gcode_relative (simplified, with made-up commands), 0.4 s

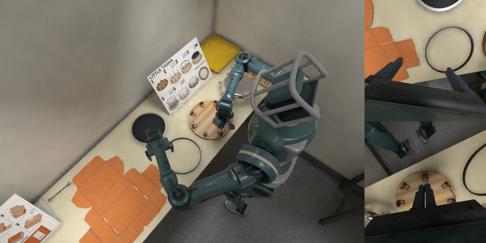R 296 -19 116, 0 1 -100, 34 94 1, 5. L 481 308 165, -1 1 -100, -58 -82 0, 110. Base. Camera 68 611 1381, 30 -38 -88, -84 -53 -6

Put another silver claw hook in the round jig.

T1 G91 G1 X-0.1 Y0.4 Z-11.8 A-0.4 B0.2 C-0.4 S0.0
